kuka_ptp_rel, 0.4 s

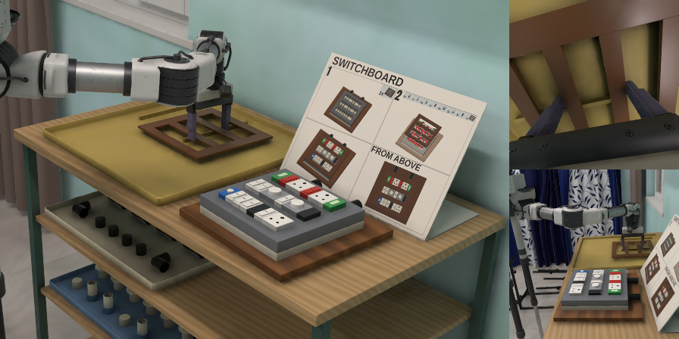R joints 45 87 -93 86 88 -87 -45, 812 -20 27, -1 1 -100, -100 8 1, 93. Torso joints 635. Base. Camera -545 -1455 818, 66 62 -41, 70 -71 5

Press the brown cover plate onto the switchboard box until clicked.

PTP_REL {A1 0.48, A2 2.14, A3 2.82, A4 0.78, A5 1.92, A6 -2.97, A7 0.17}
GRIP(83.4)
